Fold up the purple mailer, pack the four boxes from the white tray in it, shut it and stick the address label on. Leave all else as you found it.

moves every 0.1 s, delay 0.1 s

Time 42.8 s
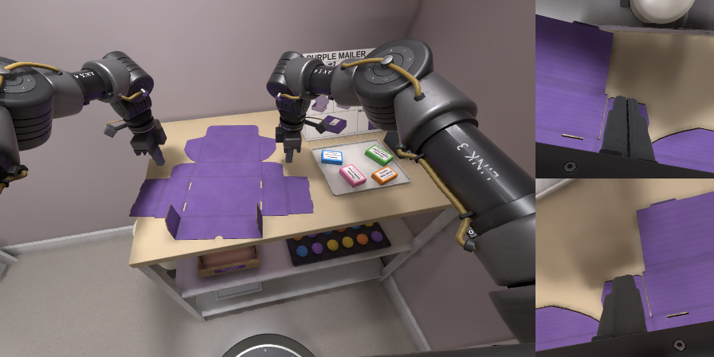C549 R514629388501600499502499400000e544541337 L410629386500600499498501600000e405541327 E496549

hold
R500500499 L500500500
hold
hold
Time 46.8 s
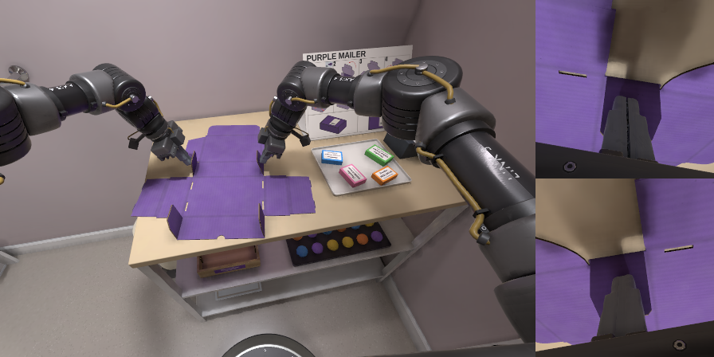C549 R490630388469595503503504400000e545548337 L436630387532595505498496600000e401547325 E496549

R477519498497501488500e420522476 L523517500496499513500
R482519499501500488500e435524475 L517519499499500512500
R489517500502500490500e458521480 L511518500500500510500
R496511501e480513490 L504513500
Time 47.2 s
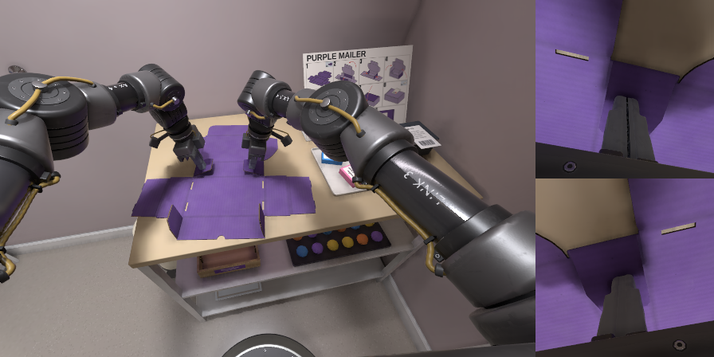C549 R482637388484599498503499400000e519556329 L444637387518598500498501600000e417549329 E496549

R498504500e495502498 L501504500
R491491494500500500500e500487502 L499484500
R482478485500500500533 L497464497
R471475471500500501500 L491446487
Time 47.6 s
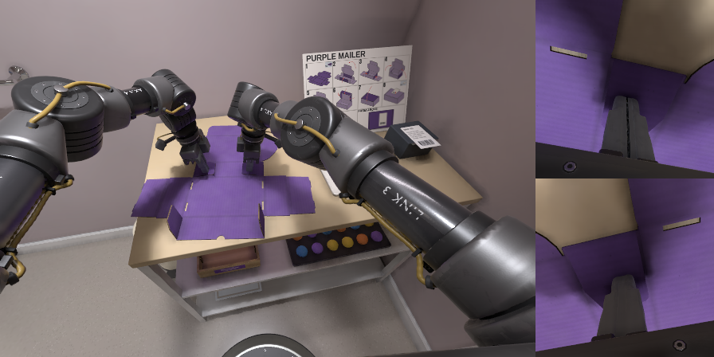C549 R480638387487599499502499400000e518555328 L444637386514599499498501600000e417549329 E496549

R463481458500500503540 L486444472500500501524e459455486
R459493450500500504540 L483457454500501503500
R460502452500500505540 L484475441499501505540
R469517463499500504540 L485489432499500506540e450477475
